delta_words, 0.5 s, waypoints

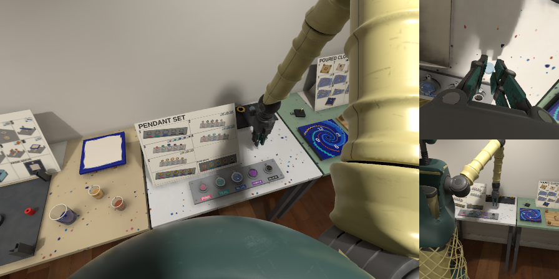R 236 740 594, 0 100 0, 96 0 29, 18. Base. Head -16 51. Camera 1639, 0 78 63, 100 0 0

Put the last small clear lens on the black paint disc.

R right 34 down 2 near 108 tipright 1 close 7 B500500500
